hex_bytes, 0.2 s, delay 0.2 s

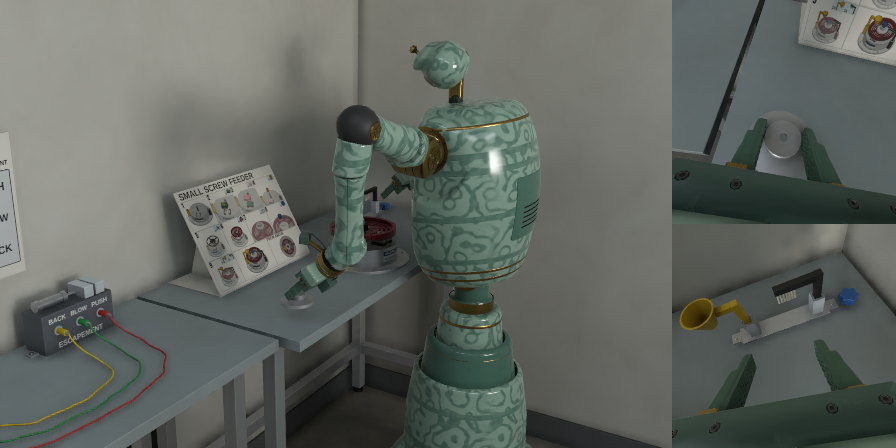R 191 667 2562, -55 70 47, 65 0 76, 69. L -96 703 1745, -60 68 42, 57 0 82, 41. Base. Camera 784, 0 29 96, 100 0 0

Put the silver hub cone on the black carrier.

8008008008008008005E6A0190B8267297F98DFB74800800800
